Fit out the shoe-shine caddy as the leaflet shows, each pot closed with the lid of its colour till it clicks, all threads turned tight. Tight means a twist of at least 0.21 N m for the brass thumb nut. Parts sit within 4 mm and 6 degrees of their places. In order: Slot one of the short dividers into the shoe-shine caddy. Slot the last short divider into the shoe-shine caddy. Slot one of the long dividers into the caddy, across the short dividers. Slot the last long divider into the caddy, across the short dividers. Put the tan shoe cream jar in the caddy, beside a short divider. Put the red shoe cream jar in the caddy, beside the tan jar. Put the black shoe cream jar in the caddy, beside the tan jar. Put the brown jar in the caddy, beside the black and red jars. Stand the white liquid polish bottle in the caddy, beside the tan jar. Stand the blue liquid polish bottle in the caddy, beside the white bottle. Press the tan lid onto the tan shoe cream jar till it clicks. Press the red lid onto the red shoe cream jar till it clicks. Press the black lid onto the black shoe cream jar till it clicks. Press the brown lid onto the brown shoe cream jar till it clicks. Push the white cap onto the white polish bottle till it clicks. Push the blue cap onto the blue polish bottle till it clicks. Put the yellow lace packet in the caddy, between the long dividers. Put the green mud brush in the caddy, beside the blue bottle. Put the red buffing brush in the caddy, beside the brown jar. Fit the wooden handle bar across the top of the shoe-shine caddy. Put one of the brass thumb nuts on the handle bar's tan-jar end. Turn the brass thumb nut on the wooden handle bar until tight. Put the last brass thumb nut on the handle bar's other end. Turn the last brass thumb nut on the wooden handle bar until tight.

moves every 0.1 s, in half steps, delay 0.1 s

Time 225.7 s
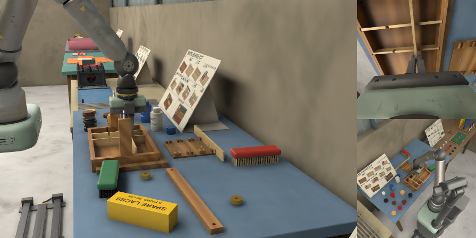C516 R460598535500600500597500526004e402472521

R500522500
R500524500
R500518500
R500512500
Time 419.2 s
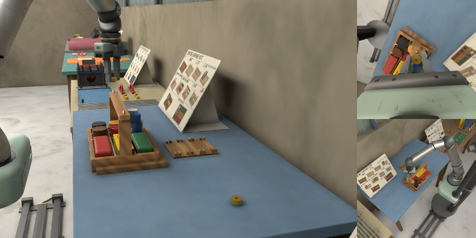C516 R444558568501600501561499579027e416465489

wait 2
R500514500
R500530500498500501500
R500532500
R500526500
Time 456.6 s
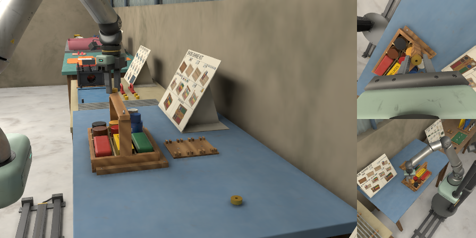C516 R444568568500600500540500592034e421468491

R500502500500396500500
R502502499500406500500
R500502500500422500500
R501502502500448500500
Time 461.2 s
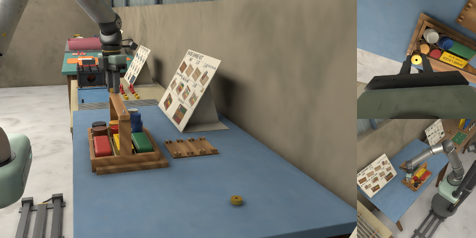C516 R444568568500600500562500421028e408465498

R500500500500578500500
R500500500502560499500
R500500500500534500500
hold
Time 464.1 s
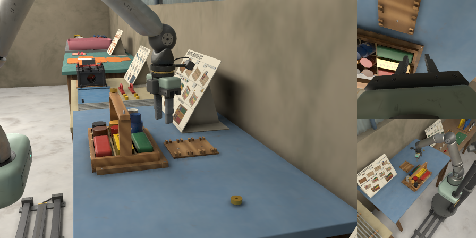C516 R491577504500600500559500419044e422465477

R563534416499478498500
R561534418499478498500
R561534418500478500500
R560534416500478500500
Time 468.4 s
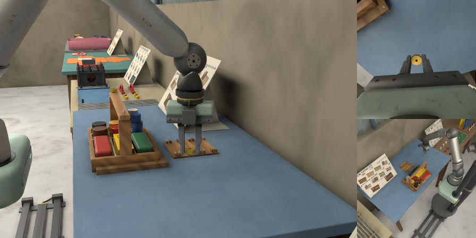C516 R505584468501600500600499492027e435472455

R423454557501476502500
R424454556501476502500
R424454556500476503500
R423452557500476503500
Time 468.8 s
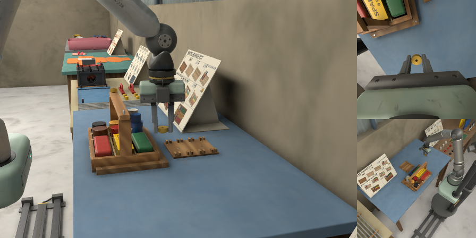C516 R488574480500600500599500511027e420462459

R423452557500476500500
R425456553500476500500
R429458552501478502500
R440464544501482502500
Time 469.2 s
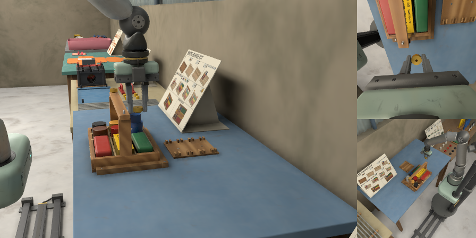C516 R471564492501600500596500529027e403456463

R458474531501486502500
R477486519501492502500
R490492510500496500500
R495496504500498500500
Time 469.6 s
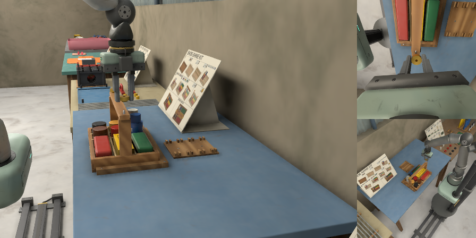C516 R463559498500600500593500537027e393454465

R498498501
hold
R500500500
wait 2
R500514500
R500530500
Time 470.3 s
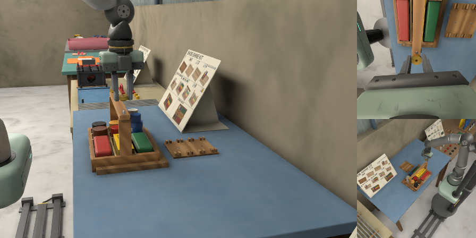C516 R462559498500600500592500538027e392453465

R501532502
R500526500
R500518500
R500514500
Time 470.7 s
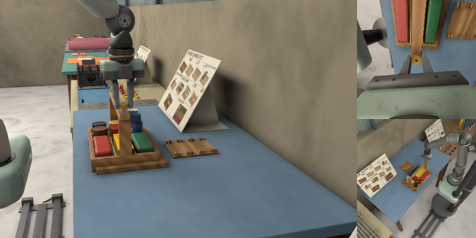C516 R462565498500600500592500538027e396454465

R500510500
R500508500
hold
hold
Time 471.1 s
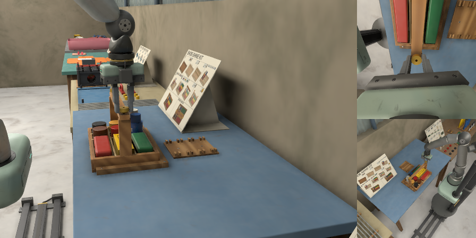C516 R462567499500600500593500538027e398454465

R500502500500526500500
R500502500500554500500
R500502500500576500500
R500502500500594500500
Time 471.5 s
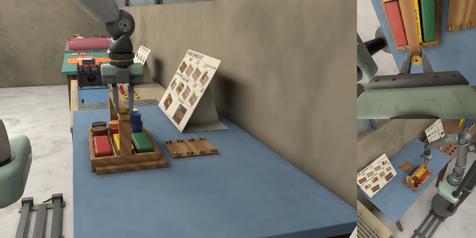C516 R462567499500600500599500512027e398454465

R500502500500600500500
R499502498500602500500
R499502498500602500500
R499502498500602500500
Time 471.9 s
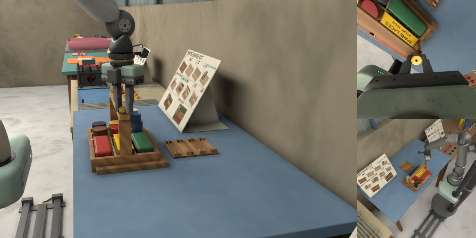C516 R462567498500600500580500440027e397454466

R497502500500602500500
R497502500500602500500
R497502500501600502500
R498502501501600502500
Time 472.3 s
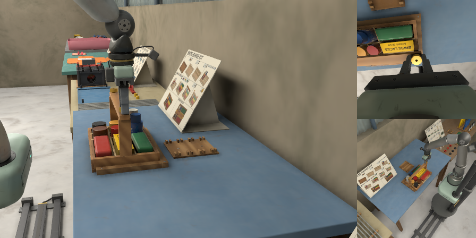C516 R463567498501600500515500401027e397454467

R498502501501602502500
R497502502501602502500
R497502502500602500500
R497502502500602500500
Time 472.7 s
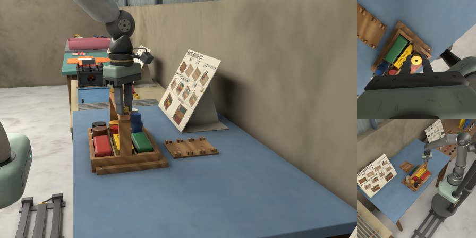C516 R462567498500600500442500419027e397454467

R498502504501600502500
R498502504501600502500
R498502504502602499500
R500502503502602499500
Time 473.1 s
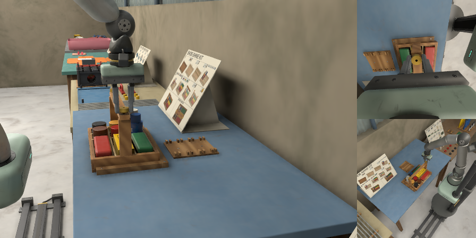C516 R462567498500600500402500482027e397454468

R500502503501602502500
R501502504500598500500
R501502504502584499500
R501502504502564499500
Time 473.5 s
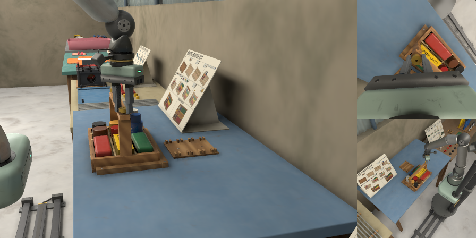C516 R462567498500600499416500554027e396454469

R501502504500536500500
hold
hold
R502502503502500499510
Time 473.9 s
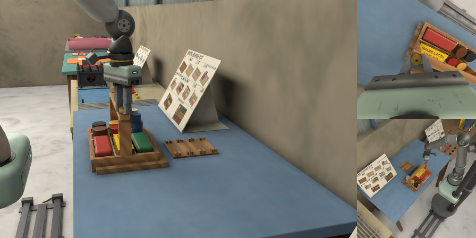C516 R462567498500600500430500571027e396454469

R502502503502500499508
hold
hold
R499500498500496500500
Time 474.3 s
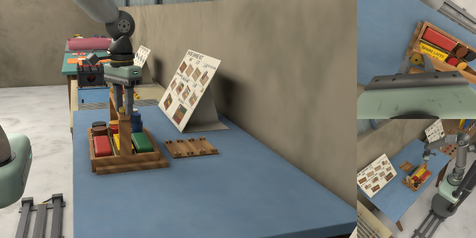C516 R462568499500600500430500571035e396454469

R500500500500474500500
R500500500500448500500
R500500500500422500500
R500500500500404500500
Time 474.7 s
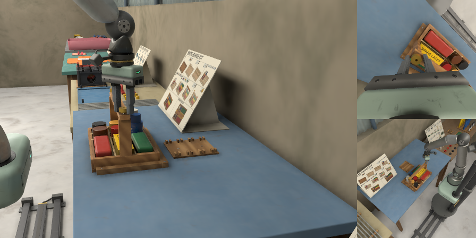C516 R462568498500600500413500549035e396454469

R500500500500398500500
R500500500500398500500
R500500500500398500500
R500500500500396500500
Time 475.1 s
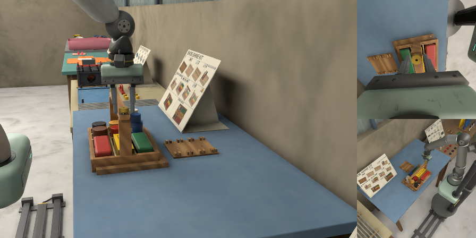C516 R462568498500600500404500474035e396454468

R500500500500396500500
R500500500500396500500
R500500500500398500500
R500500500500398500500
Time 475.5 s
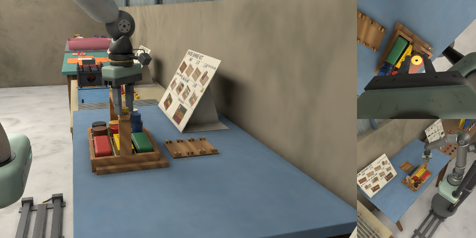C516 R462568498500600500452500412035e397454468

R500500500500396500500
R500500500500396500500
R500500500500398500500
R500500500500398500500
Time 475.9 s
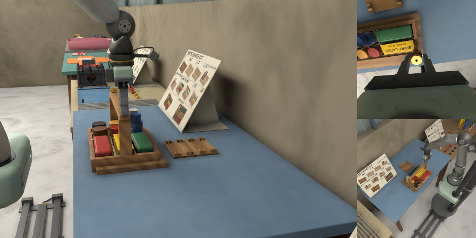C516 R462568498500600500528500404035e397454467

R500500500499396498500e503500490
R500500500499396498500
R499500498500398500500
R498500501500398500500
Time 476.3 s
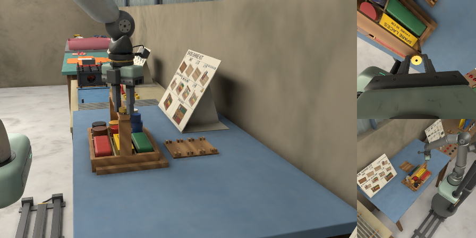C516 R462568498500600500588500453035e398454466

R500500500500396500500
R502500499500396500500
R500500500500398500500
R500500500500398500500
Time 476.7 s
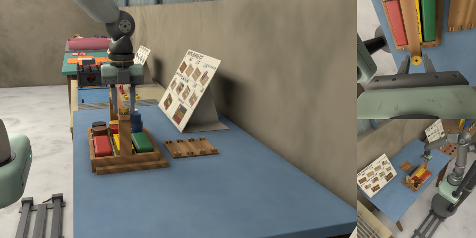C516 R462568498500600500595500530035e398455465

R500500500500396500500
R500500500500396500500
R500500500500398500500
R500500500500400500500
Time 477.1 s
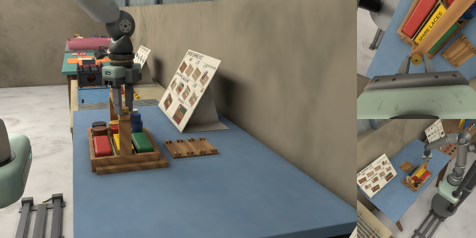C516 R462568498500600500545500589035e398455464

R500500500500414500500
R500500500500434500500
R500500500500464500500
hold
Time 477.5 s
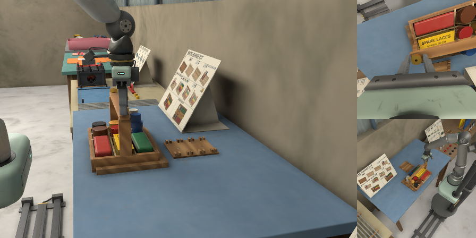C516 R462568498500600500489500599035e399455464

R500500500
R500500500500500500465
hold
hold
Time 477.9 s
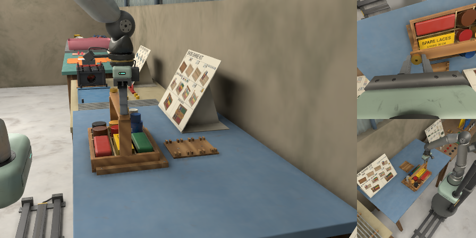C516 R462568498500600500487500599027e399455464

hold
R500500500500504500500
R500500500500526500500
R500500500500554500500
R500500500500580500500
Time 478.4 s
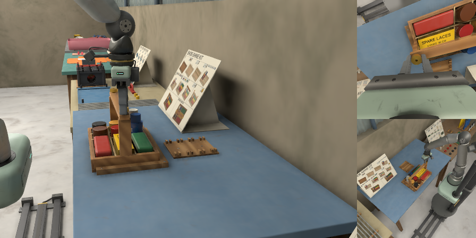C516 R462568498500600500501500600026e399455464

R500500500500596500500
R500500500500602500500
R500500500500604500500
R500500500500606500500
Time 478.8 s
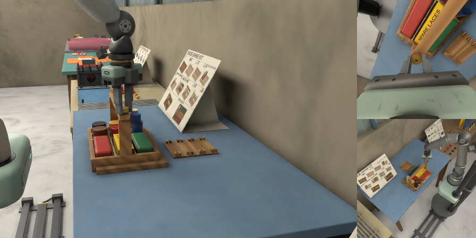C516 R462568498500600500568500574026e398455465

R500500500500604500500
R500500500500604500500
R500500500500604500500
R500500500500604500500
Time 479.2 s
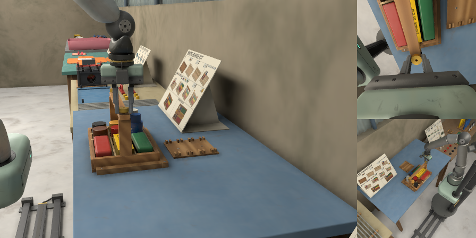C516 R462568498500600500600500502026e398454466

R500500500500604500500
R500500500500606500500
R500500500500606500500
R500500500500604500500
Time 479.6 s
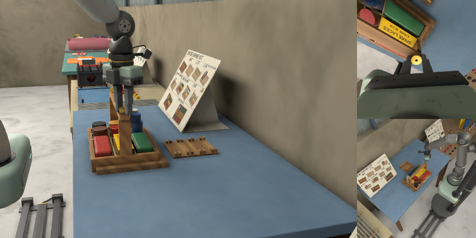C516 R462568498500600500571500429026e397454466

R500500500500604500500
R500500500500604500500
R500500500500604500500
R500500500500604500500
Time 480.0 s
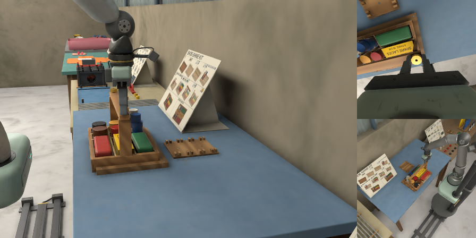C516 R462568498500600500499500400026e397454467

R498500501500604500500
R498500501500604500500
R498500501500606500500
R500500500501606502500
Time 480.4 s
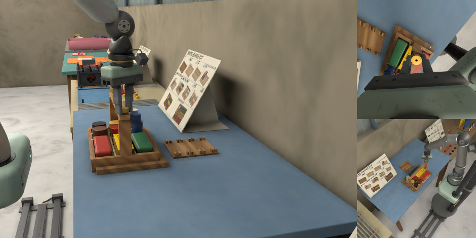C516 R462568498500600500427500431026e397454468

R500500500501604502500
R500500500500604500500
R500502500500604500500
R500502500500604500500
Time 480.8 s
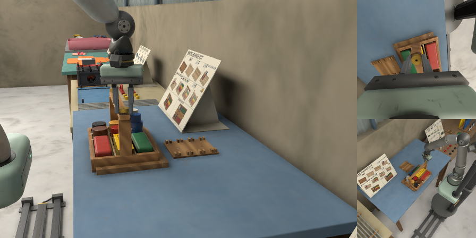C516 R462568498500600500400500505026e396454468

R500502500500602500500
R500502500500586500500
R500500500500566500500
R500500500500538500500
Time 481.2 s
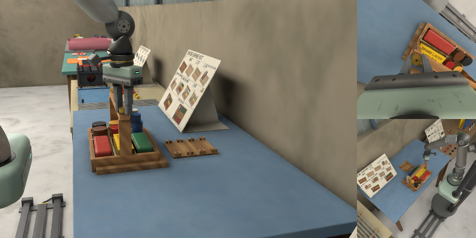C516 R462568498500600500427500568026e396454469

hold
hold
R500500500500500500510
R500500500500500500508
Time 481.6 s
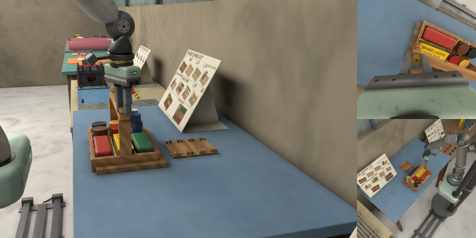C516 R462568498500600500435500576027e396454469

hold
hold
R500500500500496500500
R501500502500474500500
R500500500500446500500
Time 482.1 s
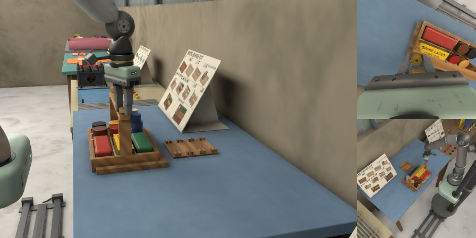C516 R462568498500600500434500575034e396454469

R500500500500420500500
R500500500500404500500
R500502500500398500500
R500500500500396500500
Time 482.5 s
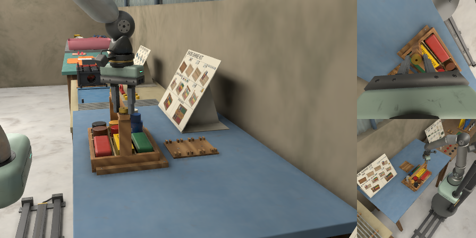C516 R462568498500600500404500528034e396454469

R500500500500396500500
R500500500500396500500
R500500500500396500500
R500500500500396500500
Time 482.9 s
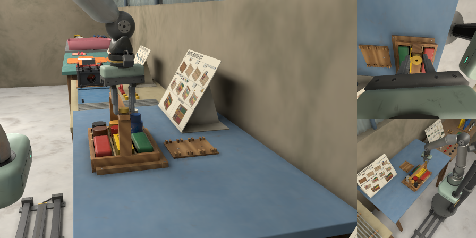C516 R462568498500600500413500450034e397454468

R500500500500396500500e506500491
R500500500500396500500
R500500500500396500500
R498500501500396500500
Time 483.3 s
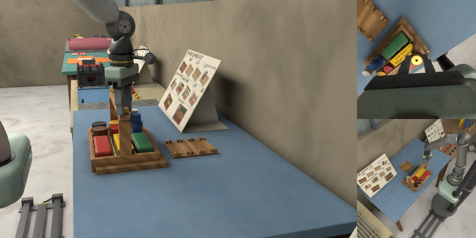C516 R462568498500600500475500403034e397454467

R500500500500396500500
R500500500500396500500
R500500500500396500500
R500500500500396500500
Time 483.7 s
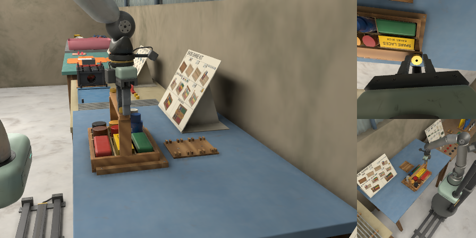C516 R462568498500600500552500415034e398454466

R500500500500396500500
R500500500500396500500
R500500500500396500500
R500500500500394500500
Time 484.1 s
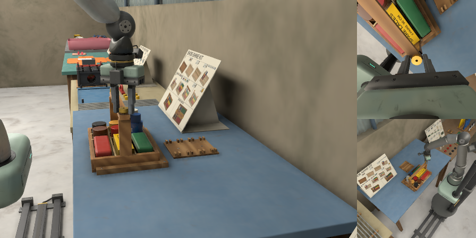C516 R462568498500600500598500478034e398455466

R500500500500396500500
R500500500502396499500
R500500500502396499500
R500500500500396500500
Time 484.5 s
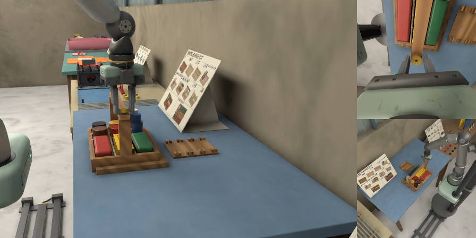C516 R462568499500600500583500555034e398455465

R500500500500396500500
R500500500500398500500
R500500500500414500500
R500500500500434500500
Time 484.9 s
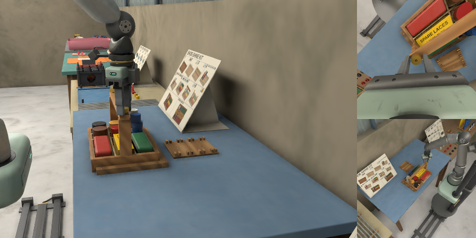C516 R462568498500600500519500598034e399455464

R502500499500462500500
R500500500
hold
R500500500500500500465
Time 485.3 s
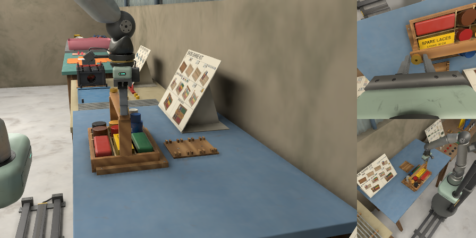C516 R462568498500600500487500599034e399455464

R500500500
hold
hold
R500500500500506500500
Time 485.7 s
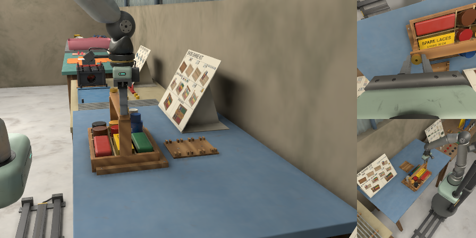C516 R462568498500600500487500599026e399455464

R500500500500528500500
R500500500500554500500
R500500500500578500500
R500500500500596500500
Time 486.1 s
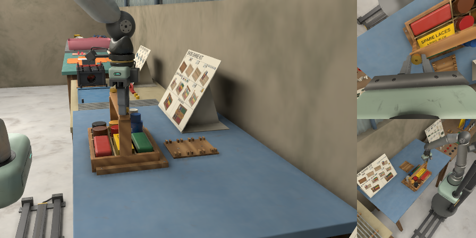C516 R462568498500600500517500599026e399455464

R500500500500602500500
R500500500500604500500
R500500500500604500500
R500500500500604500500
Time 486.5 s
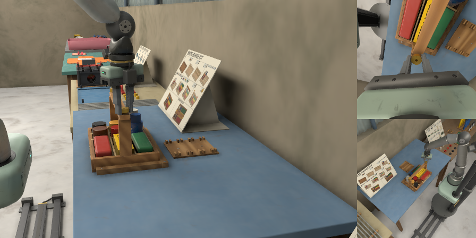C516 R462568498500600500582500558026e398455465

R500500500500604500500
R500500500500606500500
R500500500500606500500
R500500500500604500500
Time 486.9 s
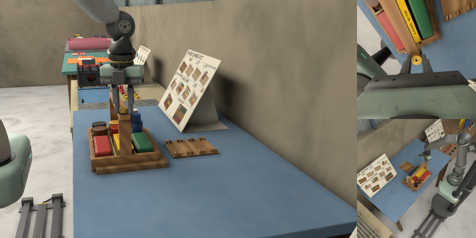C516 R462568498500600500598500481026e398454466

R500500500500604500500
R500500500500604500500
R500500500500604500500
R500500500500604500500
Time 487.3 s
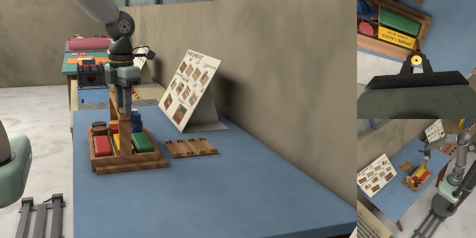C516 R462568498500600500555500417026e397454467

R500500500500604500500
R500500500500604500500
R500502500500606500500
R500502500500606500500
